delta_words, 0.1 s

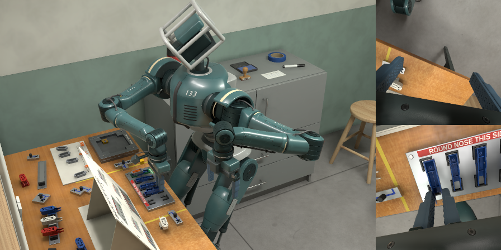R -130 1070 1394, 1 100 0, -44 0 90, 14. L 94 965 1248, 0 100 0, 62 0 -78, 110. Base. Camera 1942, -1 50 86, 100 2 0

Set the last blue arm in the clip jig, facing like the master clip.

R right 9 down 11 near 7 tipaway 0 close 2 L right 0
